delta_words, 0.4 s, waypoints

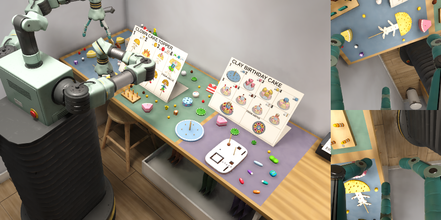R -280 1134 1401, 0 100 0, -99 0 -14, 54, tips 0 -35 147, 30 17 147, -30 17 147. L -336 957 1650, 0 100 0, 81 0 -59, 142, tips 0 82 147, 71 -41 147, -71 -41 147. Base. Camera 2018, 3 68 73, 100 -4 0

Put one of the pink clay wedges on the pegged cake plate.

R right 0 tipaway 0t500500500i500500500m500500500 L right 1 tipaway 0 B578463588
